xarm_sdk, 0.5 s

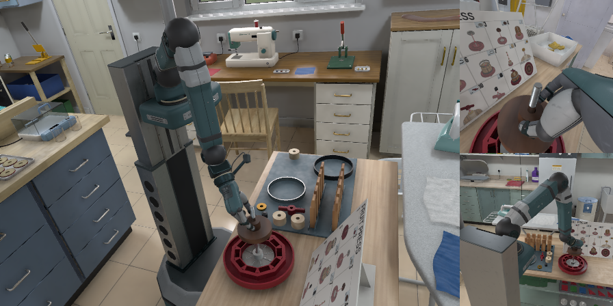R 548 -232 967, 43 22 -88, 48 -88 2, 20, tips 17 23 124, 14 70 125, 7 45 63. Base. Camera 1039 -834 1699, -57 63 -53, 79 59 -14
arm.set_servo_cartesian([547.6, -232.3, 966.6, 179.0, -28.8, 29.3])
arm.set_gripper_position(177)
arm.move_thumb(16.8, 22.6, 123.9)
arm.move_index(14.3, 70.3, 125.1)
arm.move_middle(6.7, 45.0, 62.6)
base.move(0.0, 0.0, 0.0)

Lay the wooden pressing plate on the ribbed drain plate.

arm.set_servo_cartesian([545.7, -231.8, 884.6, 178.9, -28.8, 29.2])
arm.set_gripper_position(48)
arm.move_thumb(15.6, 36.6, 120.9)
arm.move_index(17.3, 54.3, 121.1)
arm.move_middle(6.8, 44.2, 63.3)
base.move(-0.1, 0.0, 0.0)
